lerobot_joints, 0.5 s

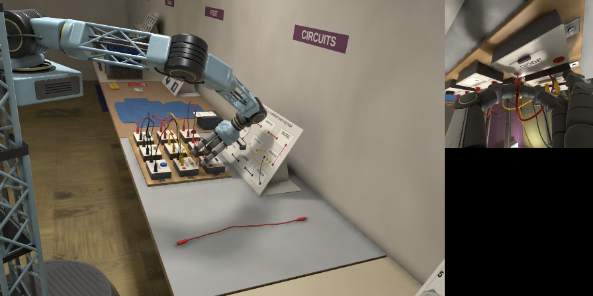R joints 60 90 56 70 142 -79 -31, 653 -240 79, -32 59 -74, -91 -41 7, 4, tips 0 -17 159, 30 95 176, 0 10 161, -30 95 176. Torso joints 708. Base. Camera -431 -1201 712, 72 58 -39, 65 -75 8
{"j1.pos": 59.6, "j2.pos": 90.3, "j3.pos": 55.9, "j4.pos": 70.4, "j5.pos": 142.1, "j6.pos": -79.2, "j7.pos": -30.8, "grip.pos": 2, "thumb_x.pos": 0.0, "thumb_y.pos": -16.7, "thumb_z.pos": 159.2, "index_x.pos": 30.3, "index_y.pos": 94.8, "index_z.pos": 176.3, "middle_x.pos": 0.0, "middle_y.pos": 10.1, "middle_z.pos": 161.1, "ring_x.pos": -30.3, "ring_y.pos": 94.9, "ring_z.pos": 176.1, "t1.pos": 707.5, "forward.pos": 0.0, "left.pos": 0.0, "turn_left.pos": 0.0}

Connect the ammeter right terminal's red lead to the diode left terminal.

{"j1.pos": 59.4, "j2.pos": 90.8, "j3.pos": 55.7, "j4.pos": 70.0, "j5.pos": 141.8, "j6.pos": -79.0, "j7.pos": -31.0, "grip.pos": 0, "thumb_x.pos": 0.0, "thumb_y.pos": -7.5, "thumb_z.pos": 153.3, "index_x.pos": 30.3, "index_y.pos": 94.7, "index_z.pos": 176.4, "middle_x.pos": 0.0, "middle_y.pos": -3.9, "middle_z.pos": 152.1, "ring_x.pos": -30.3, "ring_y.pos": 94.4, "ring_z.pos": 175.8, "t1.pos": 707.5, "forward.pos": 0.0, "left.pos": 0.0, "turn_left.pos": 0.0}
